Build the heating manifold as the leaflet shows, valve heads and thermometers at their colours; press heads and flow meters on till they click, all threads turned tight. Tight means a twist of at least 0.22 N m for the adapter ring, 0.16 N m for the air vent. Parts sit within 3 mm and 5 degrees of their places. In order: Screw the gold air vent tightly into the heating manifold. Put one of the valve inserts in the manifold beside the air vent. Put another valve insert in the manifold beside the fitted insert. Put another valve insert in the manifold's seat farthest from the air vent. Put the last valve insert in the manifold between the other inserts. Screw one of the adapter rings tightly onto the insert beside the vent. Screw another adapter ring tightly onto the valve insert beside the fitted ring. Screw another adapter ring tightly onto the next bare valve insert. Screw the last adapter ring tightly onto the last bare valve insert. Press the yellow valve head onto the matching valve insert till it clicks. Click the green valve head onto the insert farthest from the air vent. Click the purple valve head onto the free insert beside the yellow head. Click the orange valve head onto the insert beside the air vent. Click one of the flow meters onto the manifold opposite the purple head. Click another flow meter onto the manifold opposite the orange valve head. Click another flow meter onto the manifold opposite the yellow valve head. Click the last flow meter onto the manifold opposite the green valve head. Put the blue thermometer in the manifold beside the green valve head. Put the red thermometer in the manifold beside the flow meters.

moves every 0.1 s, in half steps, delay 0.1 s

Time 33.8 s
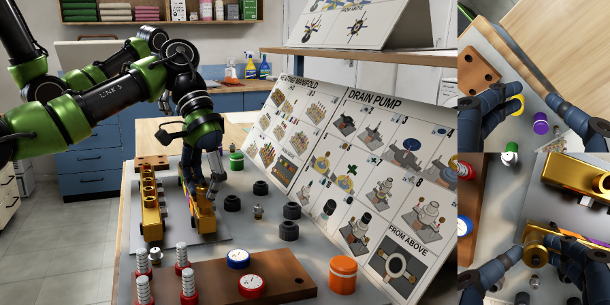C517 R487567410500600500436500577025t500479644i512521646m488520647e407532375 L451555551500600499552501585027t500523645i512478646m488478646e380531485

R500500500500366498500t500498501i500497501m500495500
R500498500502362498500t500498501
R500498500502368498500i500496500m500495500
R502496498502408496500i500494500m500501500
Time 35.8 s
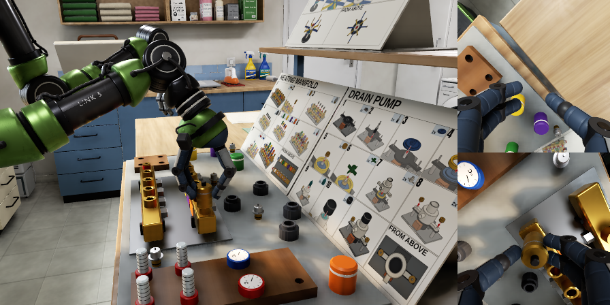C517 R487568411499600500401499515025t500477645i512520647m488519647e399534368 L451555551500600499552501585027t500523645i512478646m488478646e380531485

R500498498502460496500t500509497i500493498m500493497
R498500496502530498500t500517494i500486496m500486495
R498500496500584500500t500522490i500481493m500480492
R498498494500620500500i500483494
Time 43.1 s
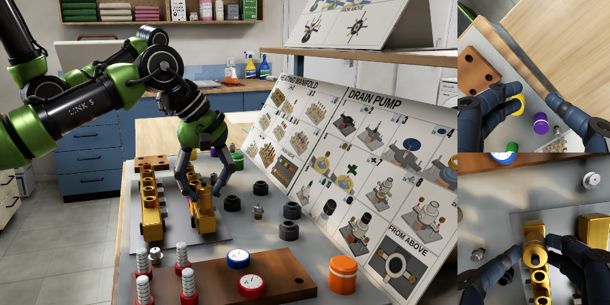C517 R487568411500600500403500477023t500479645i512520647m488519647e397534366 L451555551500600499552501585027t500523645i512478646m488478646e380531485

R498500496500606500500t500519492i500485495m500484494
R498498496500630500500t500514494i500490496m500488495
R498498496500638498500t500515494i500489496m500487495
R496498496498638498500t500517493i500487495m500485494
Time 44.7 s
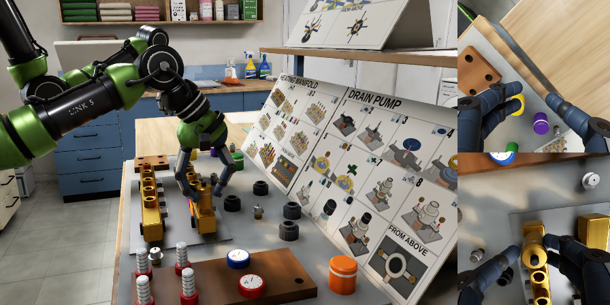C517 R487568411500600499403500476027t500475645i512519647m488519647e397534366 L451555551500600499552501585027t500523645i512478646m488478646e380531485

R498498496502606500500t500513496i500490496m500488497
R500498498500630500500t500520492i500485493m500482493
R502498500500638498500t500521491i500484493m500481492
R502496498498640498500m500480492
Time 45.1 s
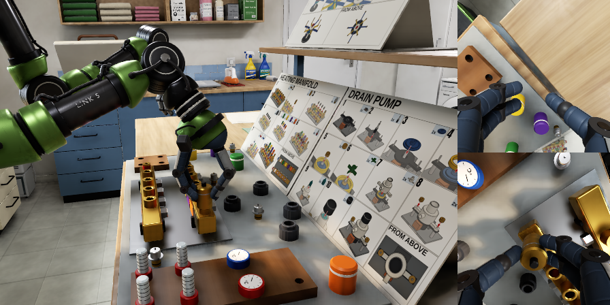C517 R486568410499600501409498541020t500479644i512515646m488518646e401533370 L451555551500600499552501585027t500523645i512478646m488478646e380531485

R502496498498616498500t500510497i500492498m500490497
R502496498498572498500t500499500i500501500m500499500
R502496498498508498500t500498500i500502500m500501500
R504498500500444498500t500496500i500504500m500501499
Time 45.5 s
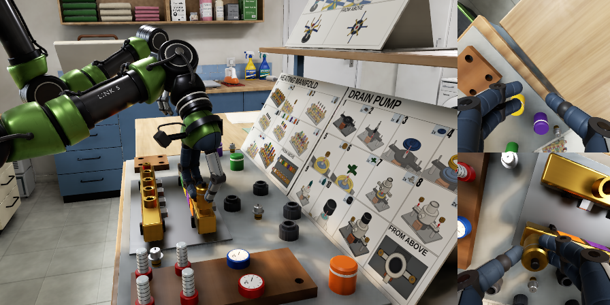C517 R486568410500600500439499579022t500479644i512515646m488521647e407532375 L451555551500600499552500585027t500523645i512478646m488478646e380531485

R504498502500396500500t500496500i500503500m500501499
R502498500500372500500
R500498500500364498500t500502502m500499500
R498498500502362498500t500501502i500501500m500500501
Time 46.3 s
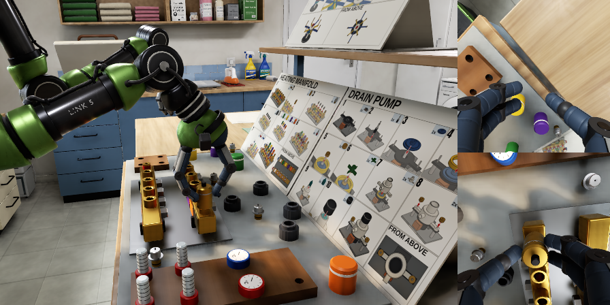C517 R487568411500600500403500476026t500479645i512521646m488522647e397534366 L451555551500600499552501585027t500523645i512478646m488478646e380531485

R498500498502606500500t500504499i500497499m500496499
R498500498500630500500t500512495i500490497m500490497
R498498498500638500500t500519491i500485495m500484495
R496498496498640500500t500522489i500484494m500483494
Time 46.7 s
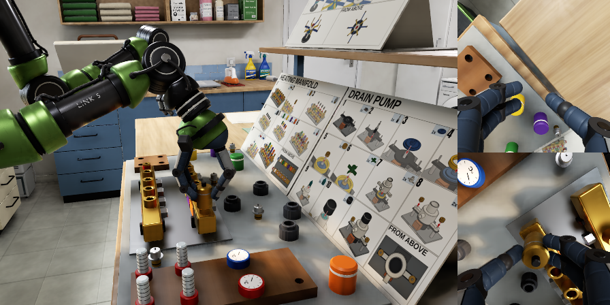C517 R487568410499600501405499532021t500481645i512518646m488520646e400534369 L451555551500600499552501585027t500523645i512478646m488478646e380531485

R498496498498616498500t500511496i500493498m500491497
R500496502498572498500t500498501i500503501m500499500
R504496504498506500500t500496502i500506501m500499500
R504496504500440500500t500495501i500507500m500500499
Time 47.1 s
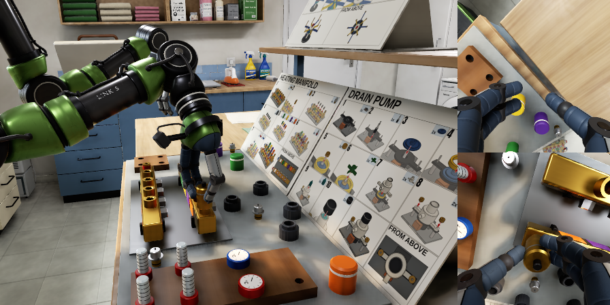C517 R486568410500600500440500580022t500481645i512517646m488523647e407532374 L451555551500600500552500585027t500523645i512478646m488478646e380531485

R502498502500394502500t500496500i500505500m500502499
R498498500500370500500m500502500
R498498498500364498500t500505500i500497501m500496500
R498498500502362498500t500504500i500497501m500496500
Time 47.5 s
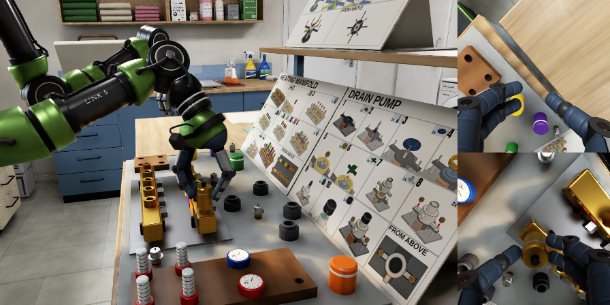C517 R487568411499600500406499534030t500476645i512523646m488524646e402533371 L451555551500600499552501585027t500523645i512478646m488478646e380531485

R500498500502386496500t500501500i500496500m500496500
R500498500502430498500t500499500i500495500m500496500
R500498500502494498500i500495500m500501500
R498500498502560500500t500504499i500497499m500498499
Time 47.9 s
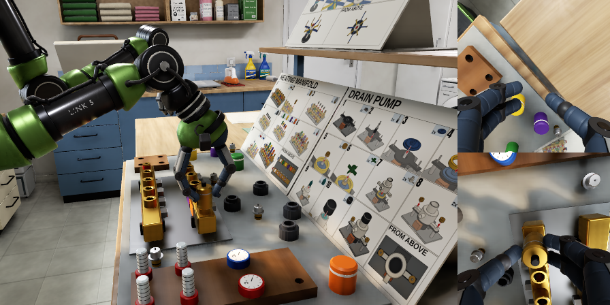C517 R487568411500600500403500476025t500478646i512519647m488520647e397534366 L451555551500600499552501585027t500523645i512478646m488478646e380531485

R498500498502606500500t500514495i500491496m500491497
R498500498500630500500t500522491i500485494m500484495
R500498498498638498500t500523490i500485494m500483494
R498496500498640498500m500482493
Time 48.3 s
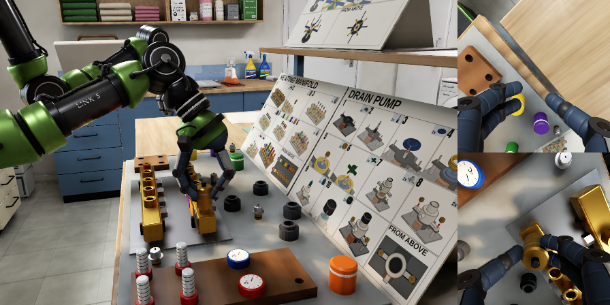C517 R486568410499600501409499541019t500481644i512515645m488520646e401533370 L451555551500600500552500585027t500523645i512478646m488478646e380531485

R500496500498618498500m500481493
R504496504498574498500i500491497m500478492
Rt500519492i500494497m500476491
R507494507500512498500
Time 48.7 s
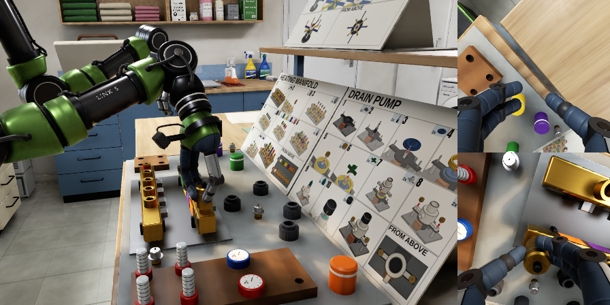C517 R485568409499600500440500580016t500483644i512510644m488522647e406532374 L451555551500600500552500585027t500523645i512478646m488478646e380531485

hold
Rt500518492i500496498m500475490
Rt500514495i500497499m500481494
R507494507500502498500t500505498i500499499m500493498
R507494507500500498500t500499500i500501500m500501500
R507494507500498498500t500498500i500502500m500502500
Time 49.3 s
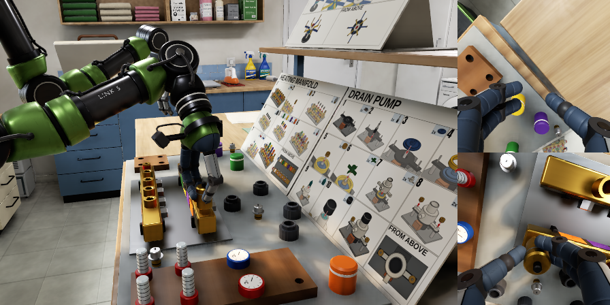C517 R485568409499600500441500581017t500483644i512510644m488523647e407532375 L451555551500600500552500585027t500523645i512478646m488478646e380531485

R507492507t500497500i500504500m500503500
R507472507t500497500i500505500m500503500
R505448506502498498500
R498424498502490498500t500499500i500503500m500500499
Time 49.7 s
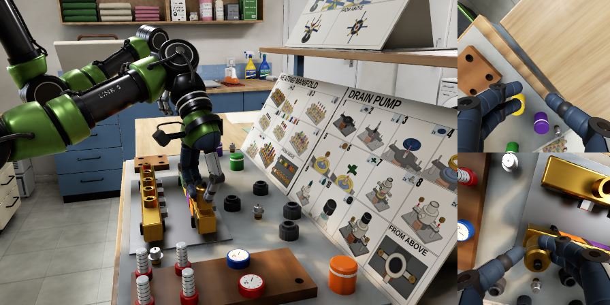C517 R486565410500600500440500580026t500479644i512518646m488527647e408532376 L451555551500600500552500586027t500523645i512478646m488478646e380531485

R485420483500480500500t500498502i500503501m500495500
R467442459500470500500t500500501i500502501m500496499
R451472440500462500500t500504499i500499500m500494499
R442498429500458500500t500499501i500503501m500498500
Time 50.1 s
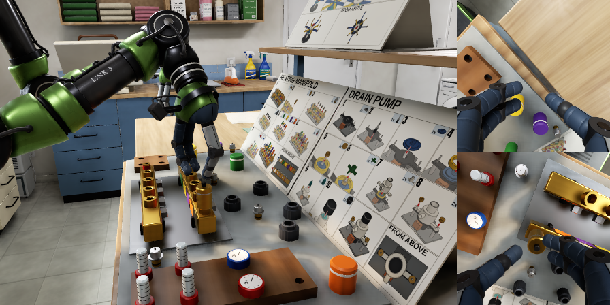C517 R482555405500600500429500570025t500479645i512519646m488523646e404533372 L451555551500600499552501585027t500523645i512478646m488478646e380531485

R440510427500456500500t500498501
R440516427500456500500
R442522429500458500500i500502500
R449536438500460500500
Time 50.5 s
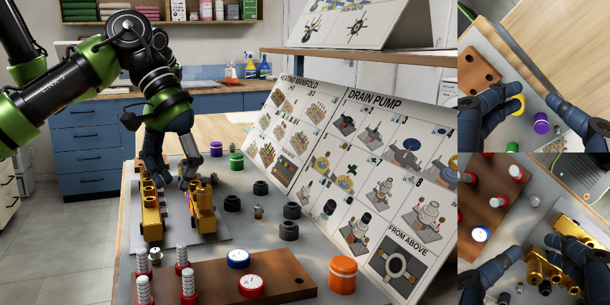C517 R474557394500600500415500552027t500477646i512521647m488522647e393534364 L451555551500600499552501585027t500523645i512478646m488478646e380531485

R460552451500462500500
R474560470500474500500
R485558485
R494538496
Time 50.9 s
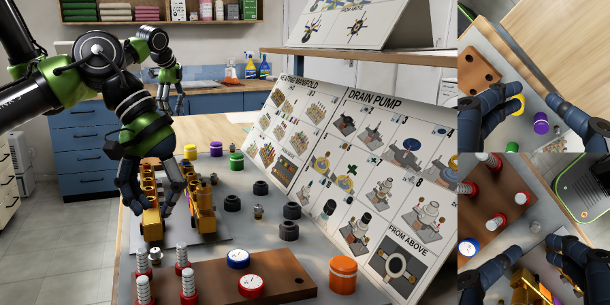C517 R467565387499600500406499534028t500477646i512522647m488522647e378534356 L451555551500600499552500585027t500523645i512478646m488478646e380531485

R498518498
hold
hold
hold
R498520498
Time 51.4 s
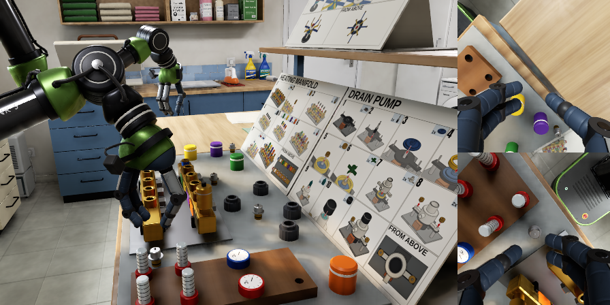C517 R467569387500600500406500534028t500477646i512522647m488522647e376533355 L451555551500600499552501585027t500523645i512478646m488478646e380531485

R498544500
R498564500
R498570500t500505500i500496500m500496500
R498560498i500495500m500495500
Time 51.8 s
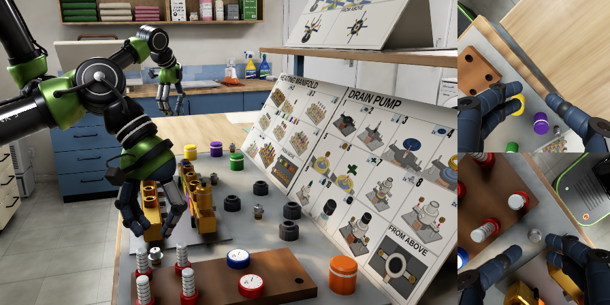C517 R467575387499600500406500534028t500477646i512522647m488522647e375533355 L451555551500600499552501585027t500523645i512478646m488478646e380531485

R498546498t500505500i500495500m500495500
R498528498t500506500i500495500m500495500
Rt500505500i500495500m500495500
Rt500506500i500495500m500495500
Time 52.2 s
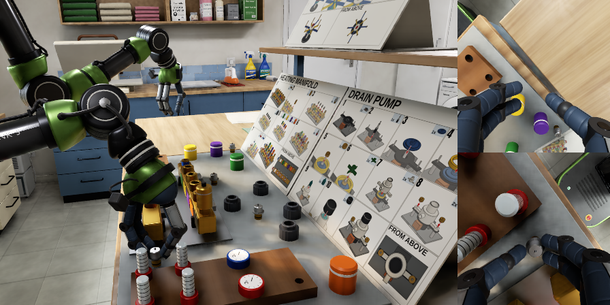C517 R467583386499600500406500534016t500483646i512517647m488517647e374533354 L451555551500600499552501585027t500523645i512478646m488478646e380531485

Rt500501500i500495500m500495500
Ri500495500m500494500
Ri500494499m500499499
Rt500506498i500498499m500497499
Rt500510496i500496498m500495498
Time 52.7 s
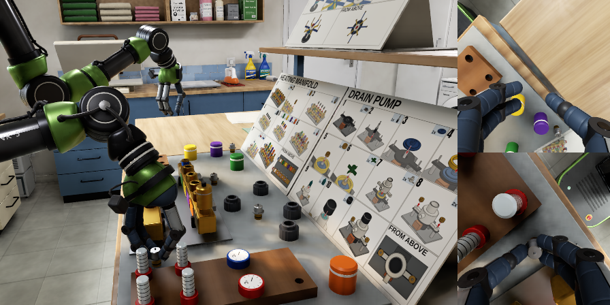C517 R467584387500600500406500534011t500484646i512511647m488513647e374533354 L451555551500600499552501585027t500523645i512478646m488478646e380531485

R498488498t500514495i500493497m500492497
R498464500t500513495i500491496m500491496
R500432500t500511495m500490496
R502402504t500510496i500490496
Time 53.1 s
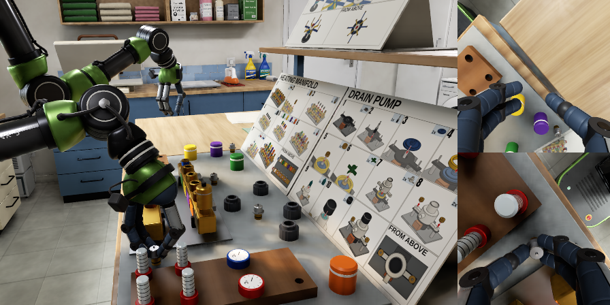C517 R467582386500600500406500534009t500488645i512513647m488514647e374533354 L451555551500600499552501585027t500523645i512478646m488478646e380531485

R508394521m500489496
R518400548502500502500
R530424575502500506500
R540450598504500506500
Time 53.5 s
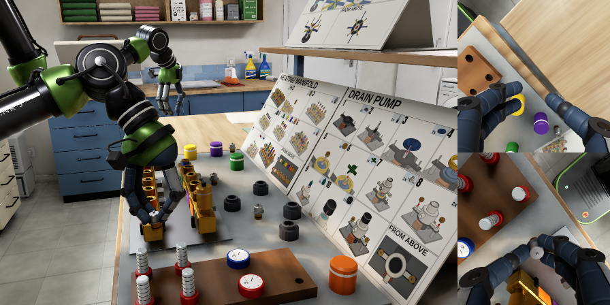C517 R468566390500600500406500534008t500488645i512513647m488514647e379534356 L451555551500600500552500585027t500523645i512478646m488478646e380531485

R545470610504498506500
R547480616504500506500
R545484614502500506500
R545488612502500506500
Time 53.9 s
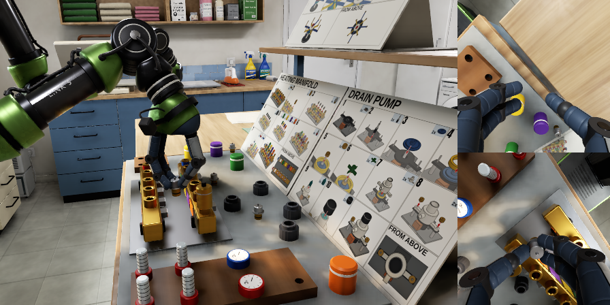C517 R477559410496600502406495534008t500488645i512513647m488514647e399534369 L451555551500600500552500585027t500523645i512478646m488478646e380531485

R537500593
R523520560504500502500
R510530529
hold
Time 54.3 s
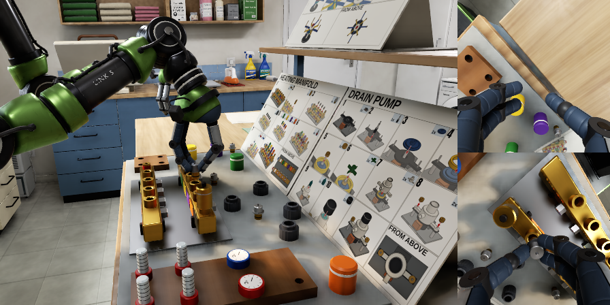C517 R483559424493600502406493534008t500488645i512513647m488514647e407532377 L451555551500600499552501585027t500523645i512478646m488478646e380531485

R498508500502500500500
hold
hold
R500500498i500489495
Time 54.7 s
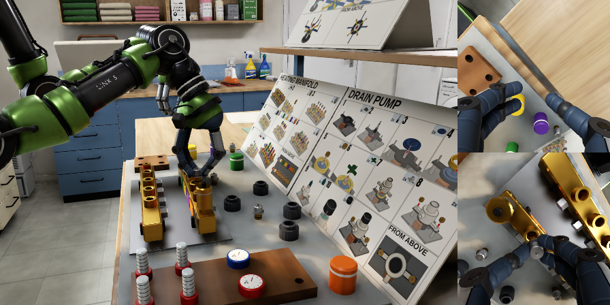C517 R483562425493600503406492534008t500488645i512513647m488514647e407532377 L451555551500600499552501585027t500523645i512478646m488478646e380531485

R500502498
R502512496
R502524494
R500532494
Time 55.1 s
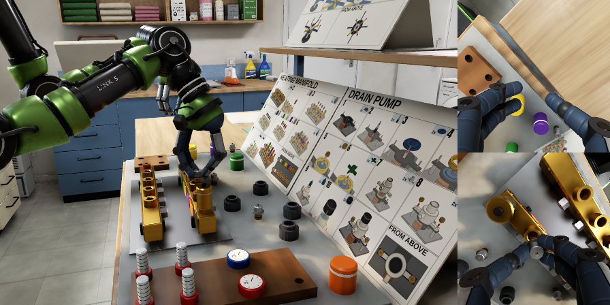C517 R483564425493600503406492534008t500488645i512513647m488514647e407532377 L451555551500600499552501585027t500523645i512478646m488478646e380531485

R500534494
R498532496
R500530498
R498522498
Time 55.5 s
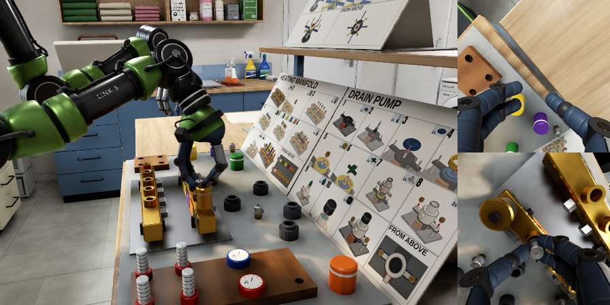C517 R484569425493600503406492533008t500488645i512513647m488514647e406532376 L451555551500600499552501585027t500523645i512478646m488478646e380531485

hold
hold
hold
Rt500504499i500495498m500494498
R500500496t500501500i500500501m500499500
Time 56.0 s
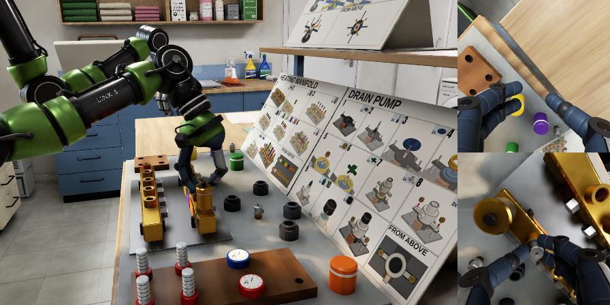C517 R484571425493600503406492534008t500488645i512513647m488514647e406532375 L451555551500600499552501585027t500523645i512478646m488478646e380531485

R500498496t500499500i500502500m500502500
R498494498t500497500i500503500m500503500
R498474498t500496500i500504500m500504500
R504454498t500500499i500499500m500499500
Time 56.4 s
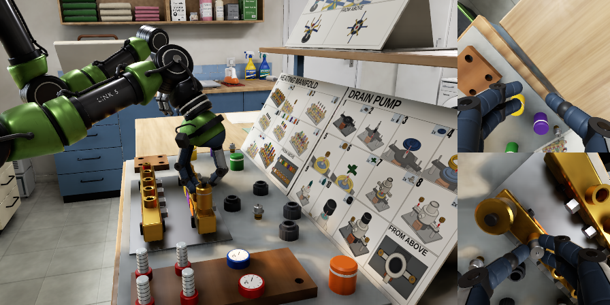C517 R484571425493600503406492534012t500486646i512515647m488516647e406532375 L451555551500600499552501585027t500523645i512478646m488478646e380531485

R532444501498500498500t500493500i500507500m500506500
R566454503498500496500t500493500m500505499
R596474508496500494500
R614494509497500492500i500502499
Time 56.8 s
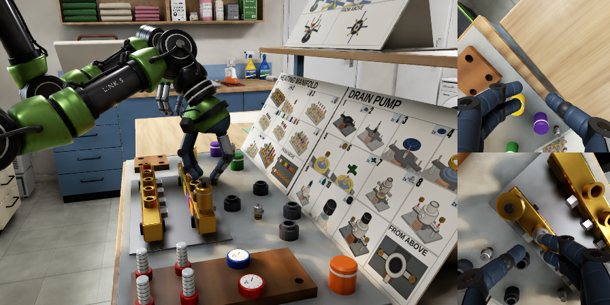C517 R488563425494600502406493533023t500480645i512520647m488520647e410531378 L451555551500600499552500585027t500523645i512478646m488478646e380531485

R618508509497500490500
R612516507497500490500
R580528504
R544536502
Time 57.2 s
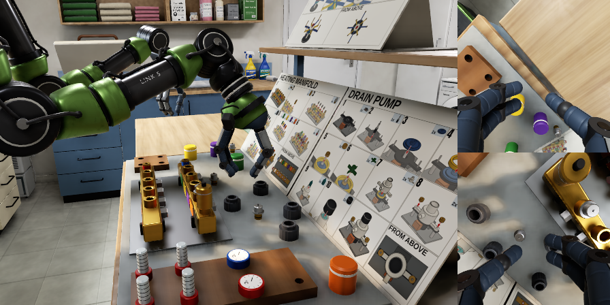C517 R508564427498600500406498534027t500477645i512522646m488522647e422525385 L451555551500600499552501585027t500523645i512478646m488478646e380531485

R514530499
R502516498
hold
hold
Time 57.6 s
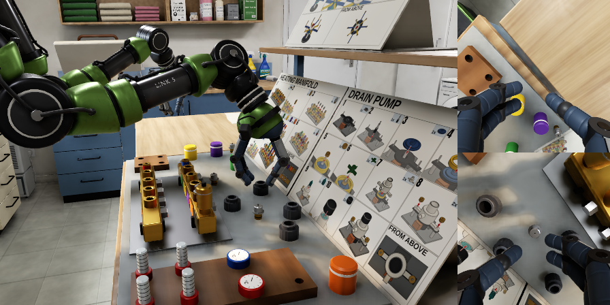C517 R514569427499600500406500534028t500477645i512522646m488522647e425524386 L451555551500600499552501585027t500523645i512478646m488478646e380531485

R498500498
hold
R498512498
R498532498
R496552496
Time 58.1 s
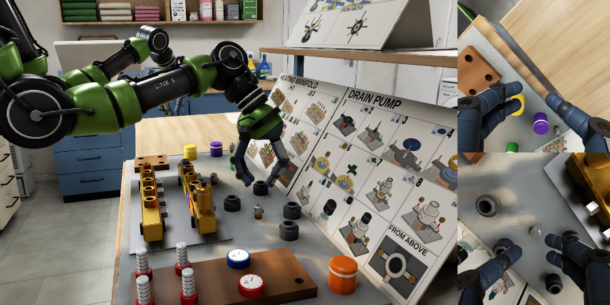C517 R514569427500600500406500534028t500477645i512522646m488522647e425524386 L451555551500600499552501585027t500523645i512478646m488478646e380531485

R498566496
R498566498t500505500i500496500m500495500
R498556498
R498536498t500505500i500496500m500495500
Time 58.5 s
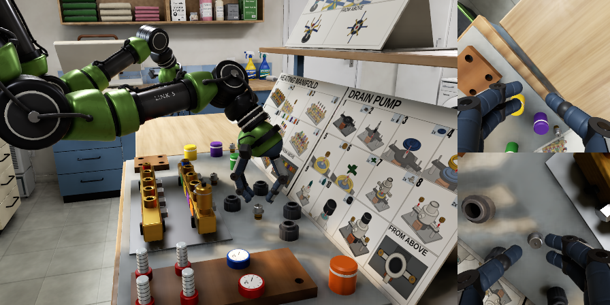C517 R514579427500600500406500534026t500478645i512521646m488521647e425524385 L451555551500600499552501585027t500523645i512478646m488478646e380531485

R498518498t500505500i500496500m500495500
Rt500505500i500496500m500495500
Rt500505500i500496500m500495500
Rt500502500i500496500m500495500
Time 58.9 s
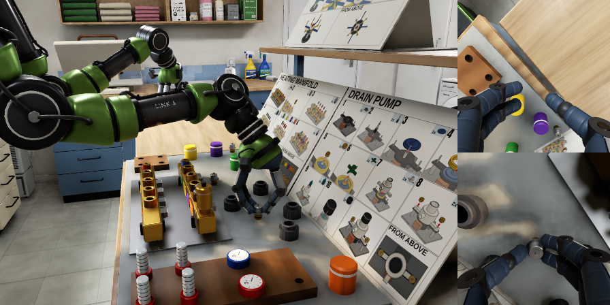C517 R514584427500600500406500534013t500485646i512515646m488515647e425524385 L451555551500600499552501585027t500523645i512478646m488478646e380531485

Rt500499500i500496501m500494500
Ri500496500m500494499
R498500498i500495500m500493499
R498496498i500494499m500493499
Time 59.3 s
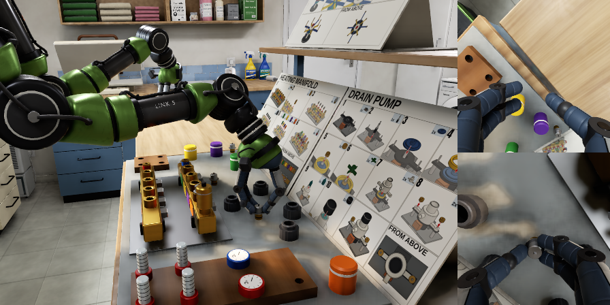C517 R514584427500600500406500534011t500484646i512512647m488512647e425524385 L451555551500600499552501585027t500523645i512478646m488478646e380531485

R498474498t500502499m500498499
R494446500t500505498i500498499m500497498
R471422508502498502500t500510497i500496498m500495498
R440416517502496504500t500513495i500493496m500491496
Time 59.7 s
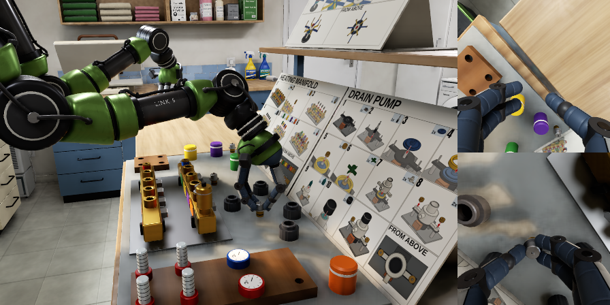C517 R513581427500600500406500534010t500483646i512510647m488510647e424524385 L451555551500600499552501585027t500523645i512478646m488478646e380531485

R407428529502496506500i500491496m500490496
R387444535502494506500i500490496
R375458538503494508500m500489495
R377466538503494508500
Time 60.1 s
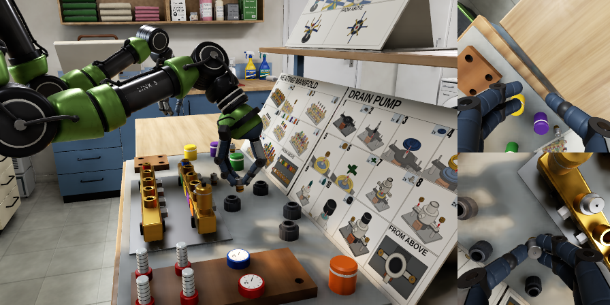C517 R501568431498600501405498532008t500485645i512511647m488511647e418527384 L451555551500600499552501585027t500523645i512478646m488478646e380531485

R395472532501496508500
R418480523
R451488514
R475494506
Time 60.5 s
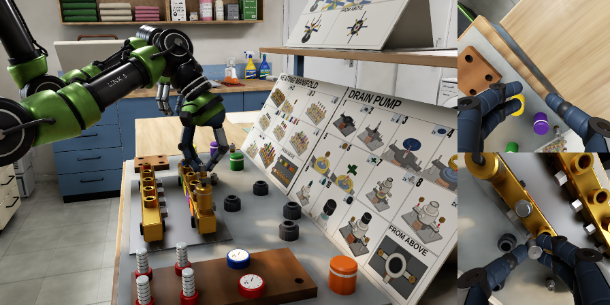C517 R483563437494600502404494529008t500485645i512511647m488511647e410530383 L451555551500600499552501585027t500523645i512478646m488478646e380531485

hold
R498498498502500502500
hold
hold
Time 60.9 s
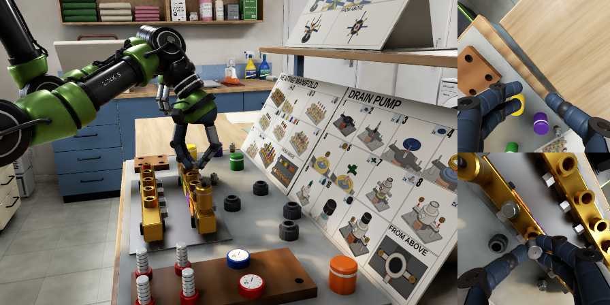C517 R480563438493600502404493529008t500485645i512511647m488511647e409530383 L451555551500600499552501585027t500523645i512478646m488478646e380531485

hold
R498510498500500502500
R498522498502500502500
R498532498t500509497i500489495m500488495
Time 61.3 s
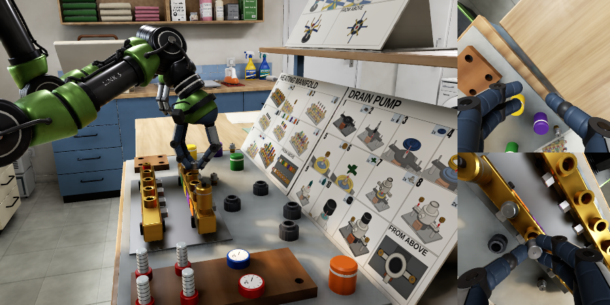C517 R480563438493600502405492529008t500485645i512511647m488511647e409530382 L451555551500600499552501585027t500523645i512478646m488478646e380531485

R496532498
R498530498
R498528498
hold
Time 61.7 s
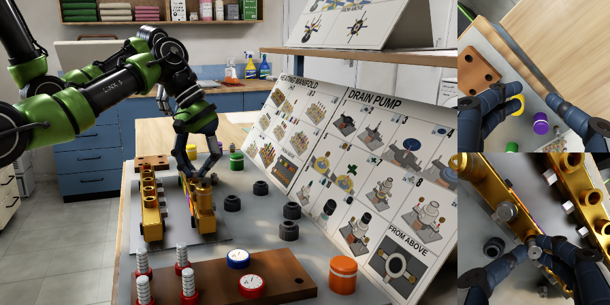C517 R480569438492600503405491529008t500485645i512511647m488510647e408530381 L451555551500600499552501585027t500523645i512478646m488478646e380531485

hold
hold
hold
Rt500505499i500494498m500494498
